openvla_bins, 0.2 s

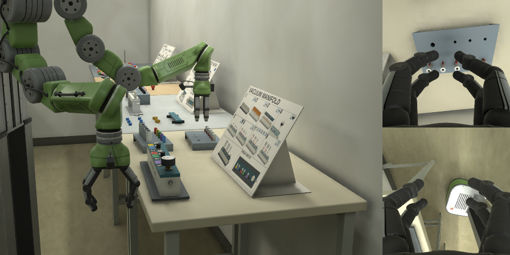R -192 178 1177, -1 97 23, -98 4 -20, 68, tips 18 -42 146, 18 42 146, -18 42 146, -18 -42 147. L 40 -43 1955, -1 97 23, -4 -23 97, 23, tips 18 20 147, 18 -20 147, -18 -20 146, -18 20 146. Base. Camera 1384, 0 -97 -23

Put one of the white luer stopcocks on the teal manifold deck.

128 128 128 128 128 128 138 128 128 128 128 128 128 128 128 128 128 128 128 139 124 158 128 80 117 48 128 128 128 128 128 128 128 128 128 128 128 128 128 128 128
